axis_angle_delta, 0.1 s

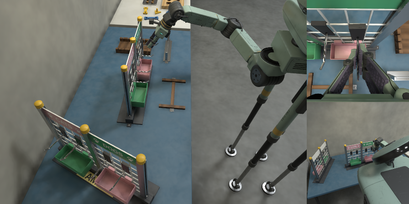R 815 -217 236, 54 1 -84, 2 -100 0, 3. Base. Camera 661 826 931, 9 -66 -75, -99 -13 0

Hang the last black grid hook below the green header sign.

position: 0.5 0.1 0.0; gripper: 0.0
base: 0.0 0.0 0.0
